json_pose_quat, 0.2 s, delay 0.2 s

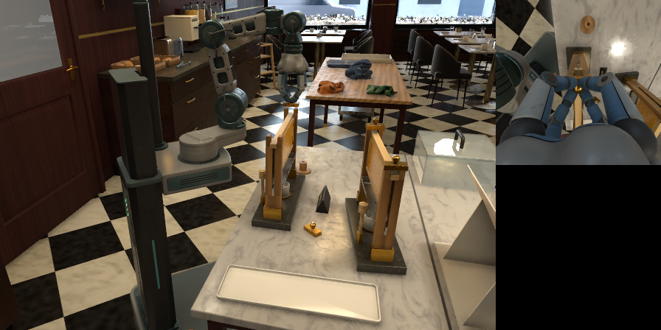R 399 -88 353, 0 1 -100, 9 -100 -1, 11, tips 0 -15 156, 14 0 157, 0 15 157, -16 0 157. Base. Camera -339 -1296 712, 38 83 -41, 91 -42 -1
{"arm": {"position": [0.399, -0.088, 0.353], "rotation": [0.003, -0.999, -0.045, 0.001], "gripper": 0.011, "thumb": [0.000, -0.015, 0.156], "index": [0.014, 0.000, 0.157], "middle": [0.000, 0.015, 0.157], "ring": [-0.016, 0.000, 0.157]}, "base": [0.000, 0.000, 0.000]}

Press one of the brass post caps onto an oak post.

{"arm": {"position": [0.400, -0.087, 0.343], "rotation": [0.001, -0.999, -0.043, 0.000], "gripper": 0.000, "thumb": [0.000, 0.005, 0.143], "index": [-0.016, 0.002, 0.136], "middle": [0.000, -0.017, 0.134], "ring": [0.015, 0.002, 0.135]}}
